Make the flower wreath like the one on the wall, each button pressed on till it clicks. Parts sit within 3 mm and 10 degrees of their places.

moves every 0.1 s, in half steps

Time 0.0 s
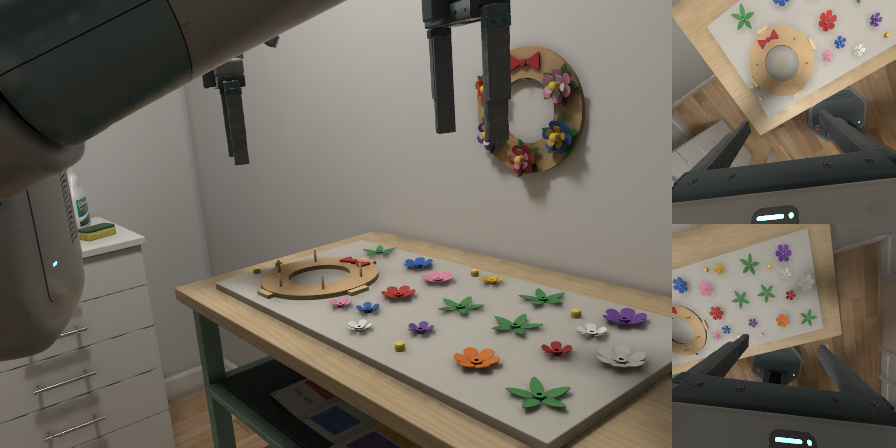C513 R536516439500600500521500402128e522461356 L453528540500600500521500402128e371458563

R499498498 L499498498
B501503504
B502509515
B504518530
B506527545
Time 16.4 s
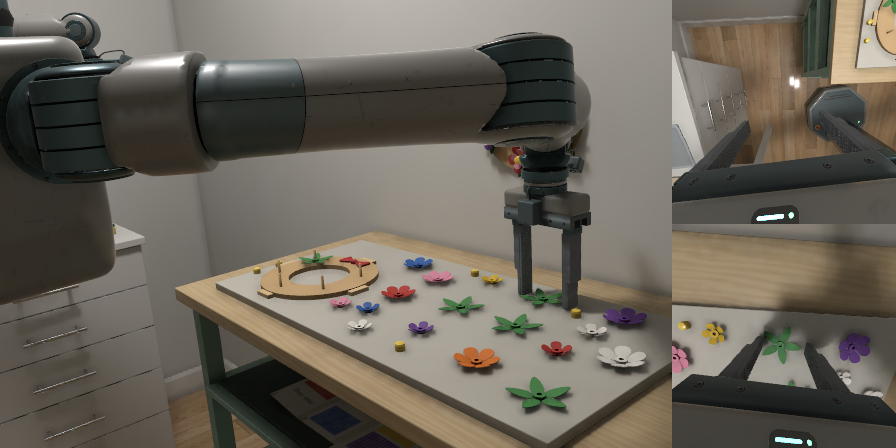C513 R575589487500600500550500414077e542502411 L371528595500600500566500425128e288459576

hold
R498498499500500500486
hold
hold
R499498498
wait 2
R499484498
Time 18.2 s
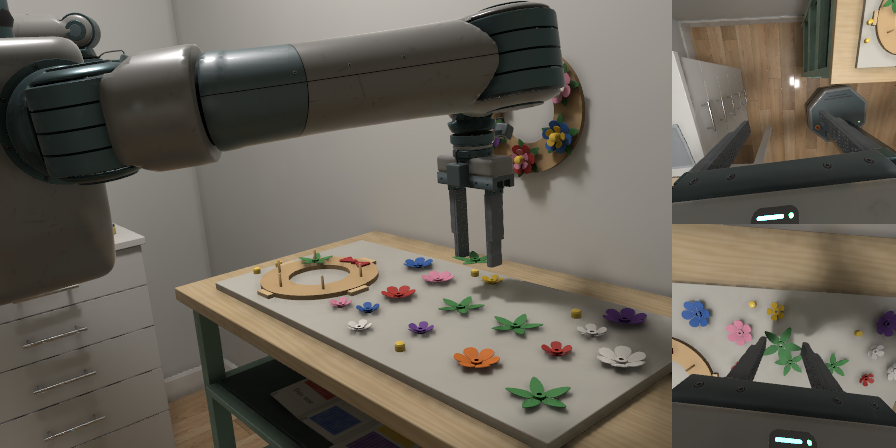C513 R549575504500600500550499414065e542494421 L371528595500600500566500425128e288459576

R376500577
R378500578e488494586
R378498578
R378498578
R379498576
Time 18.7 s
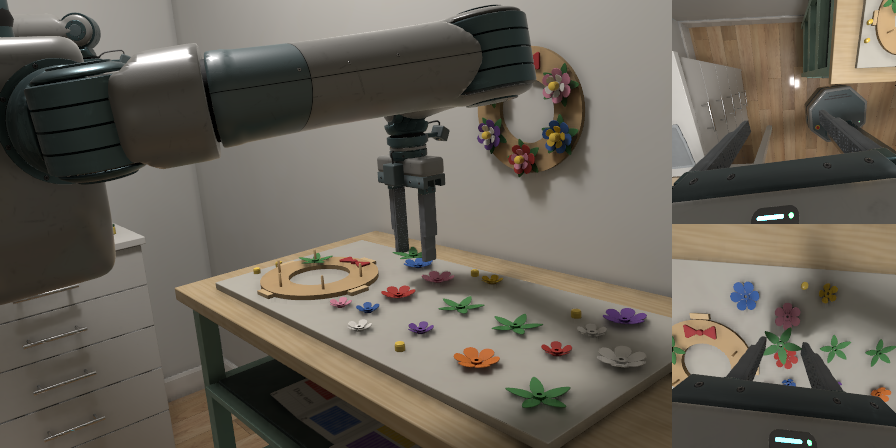C513 R525575520500600499550499414065e540493437 L371528595500600500566500425128e288458576

R384502573
R394506568
R417516552
R441522534
R468520515
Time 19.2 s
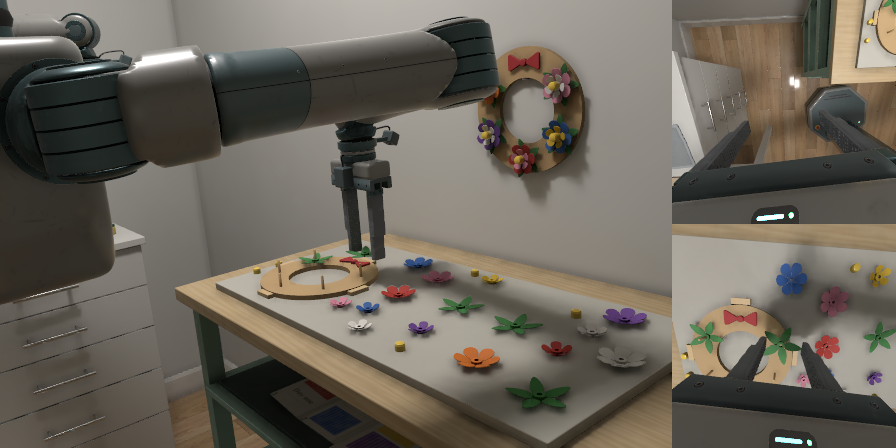C513 R506577533500600499550499414065e535495454 L371528596500600500566500425128e288458576

hold
hold
hold
hold
R501502498
R501504498
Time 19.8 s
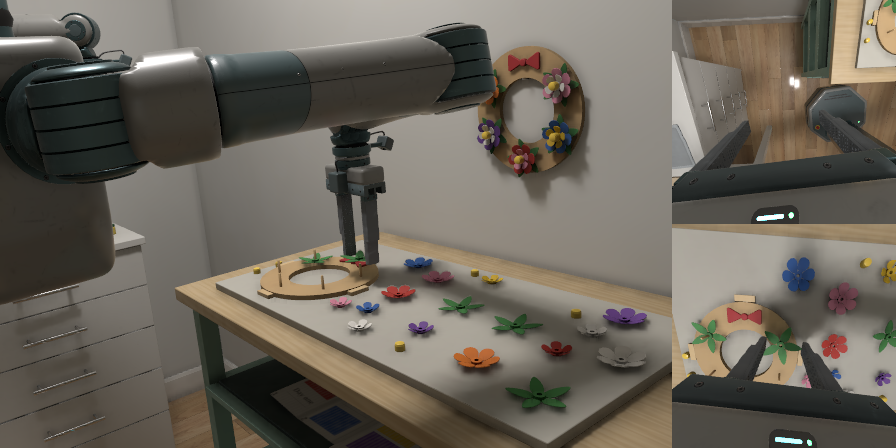C513 R504579533500600500550500414065e534496455 L371528595500600500566500425128e288458576

R501510498
R501514498
R499520498
R499526498
R499532498
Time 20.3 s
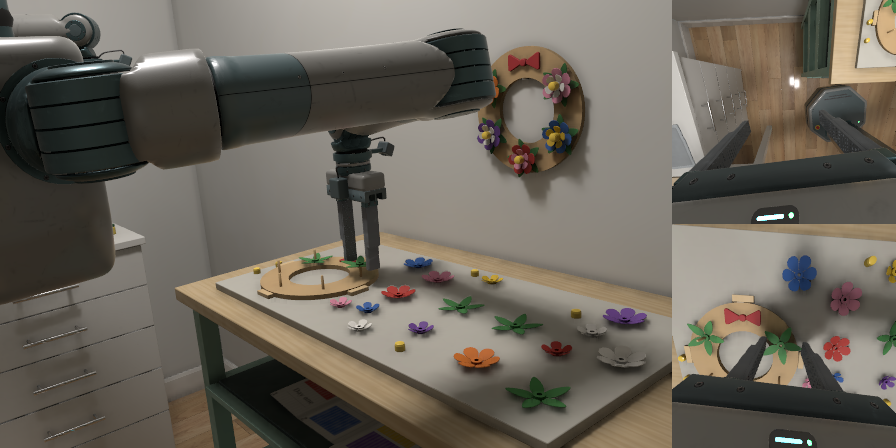C513 R504582533500600500550500414065e534498456 L371528595500600500566500425128e288458576

R499532498e498516506
R501524498e498510506
R501512498
hold
hold
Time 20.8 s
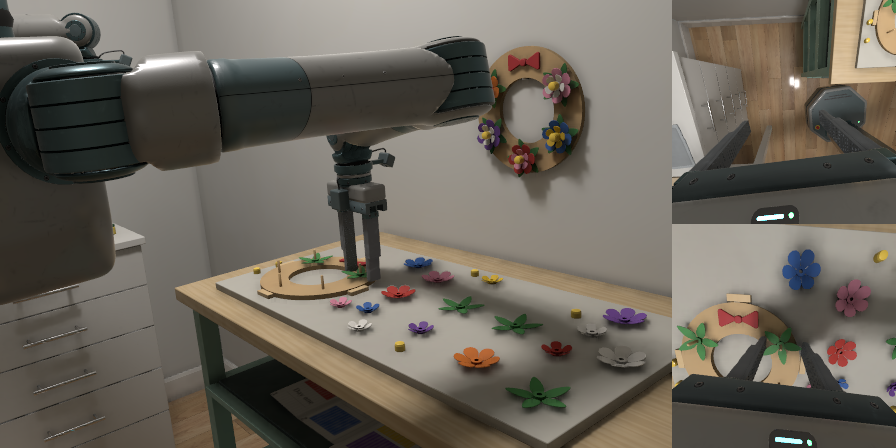C513 R504587533500600500550500414065e534500456 L371528595500600500566500425128e288458576

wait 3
R501498496
hold
hold
R499498496500500500512
hold
hold
R501498498
hold
hold
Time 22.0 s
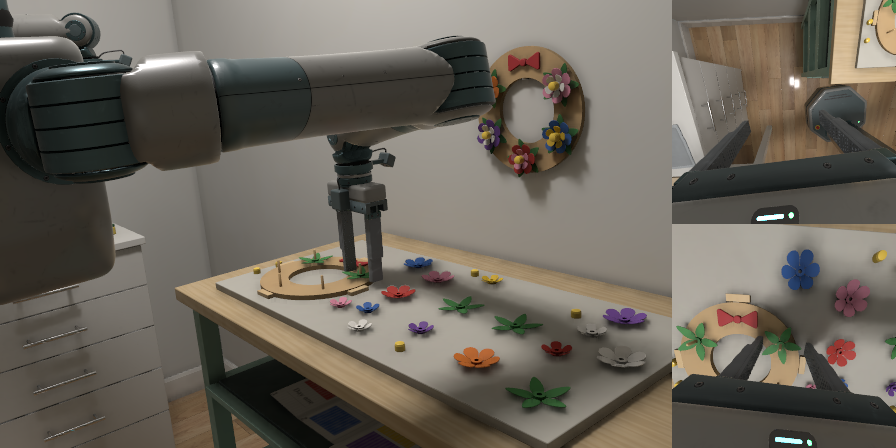C513 R504587533500600499550500414077e534500456 L371528595500600500566500425128e288458576

hold
R499484498
R502468494
R512446481
R528436463
R548444437500498500500
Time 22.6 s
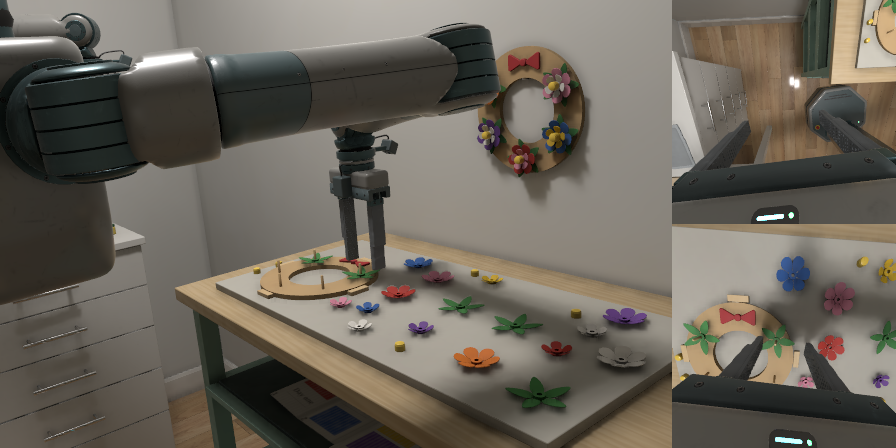C513 R507579530500600500550500414077e535496453 L371528595500600500566500425128e288458576

R567462416500496500500
R578480401500494500500
R583492393e527496385
R586496390500494500500e522494379
R586498390
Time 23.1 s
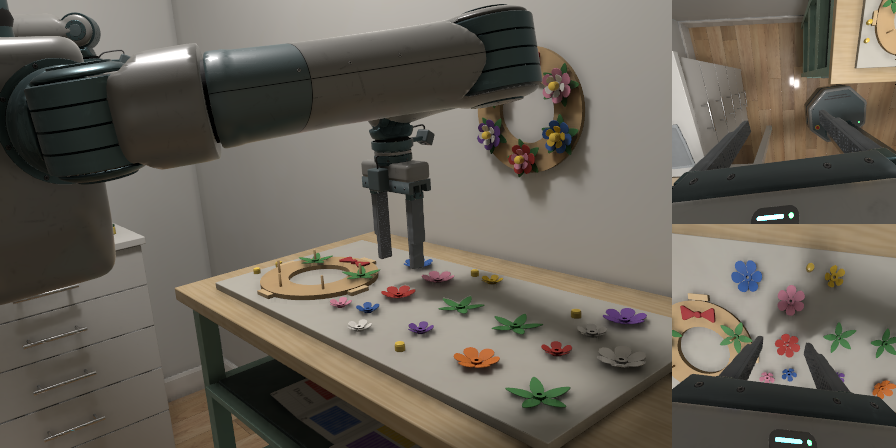C513 R522576512500600500553500415077e541493432 L371528595500600500566500425128e288458576

R586500390500496500500
R583504393500496500500
R576518402500496500500
R565532417500496500500
R545542443
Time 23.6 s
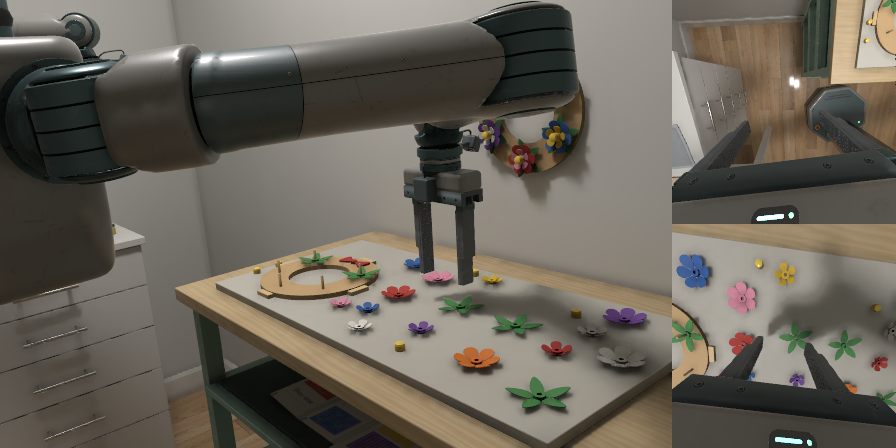C513 R538579493500600501556501417077e542495410 L371528595500600500566500425128e288459577

R525542466498498499500
R509530484
R504518493
hold
hold
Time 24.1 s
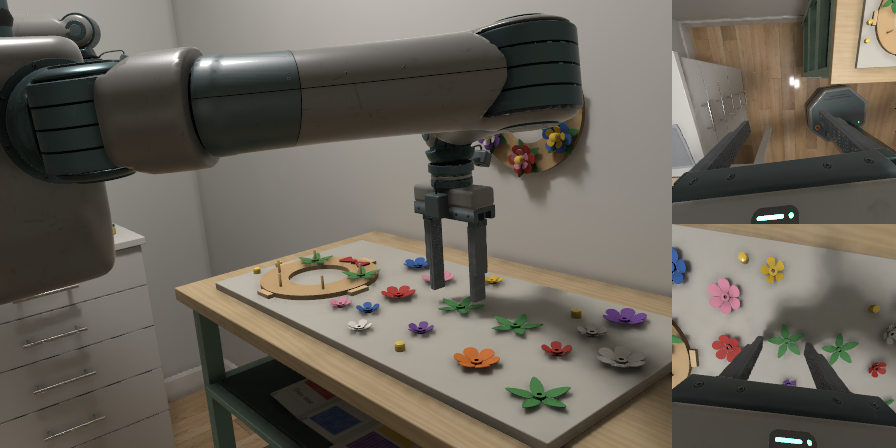C513 R540584490500600500556500417077e542498407 L371528595500600500566500425128e288459577

R499498498
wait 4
R498498499
hold
hold
R498508499e500496506
R498520499e501502504
R500528500
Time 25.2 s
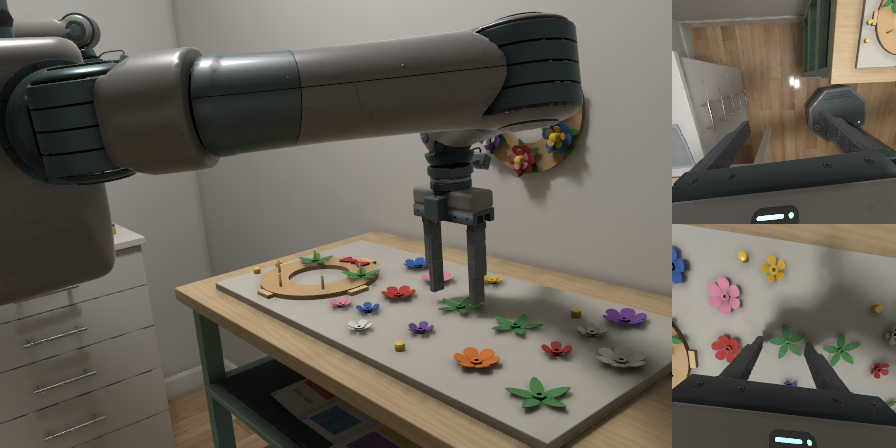C513 R540586490500600500556500417077e542498408 L371528595500600500566500425128e288459576

R501530498
R501522498
hold
R499504498
hold
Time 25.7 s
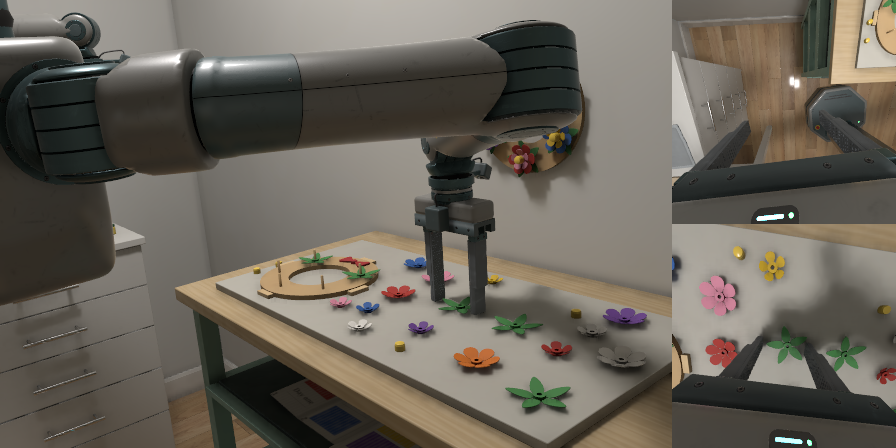C513 R540589490500600500556500417077e542500408 L371528595500600500566500425128e288459576

R499500498500500500487
hold
hold
R499498498500500500497
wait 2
R501482498502500501496
R498464501502500501509
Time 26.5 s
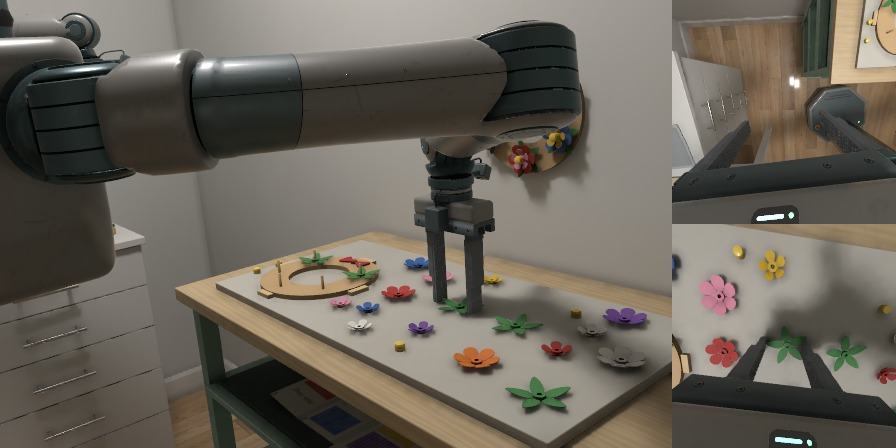C513 R540589490500600499556500417064e542500408 L371528595500600500566500425128e288459576

R485434508
R465418519
R434424538
R404448554
R383472567e499482594
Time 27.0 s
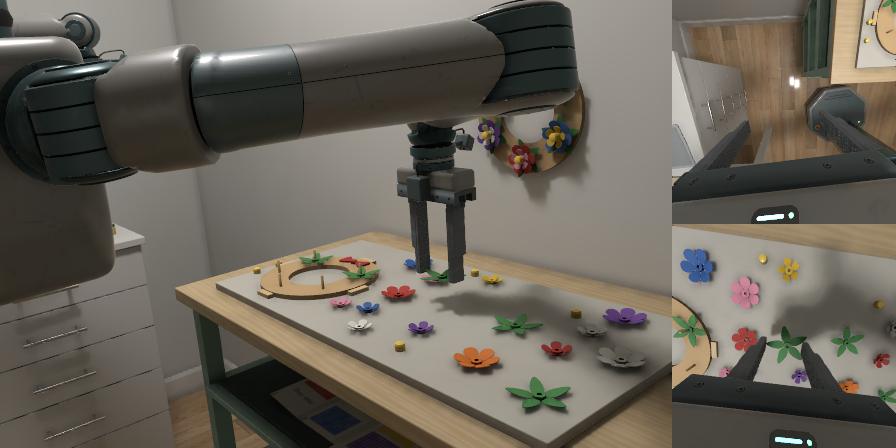C513 R532576495500600500556500417064e542494412 L371528595500600500566500425128e288459576

R375488573e496486603
R373496574500500500500
R371498574
R370498576
R371498574
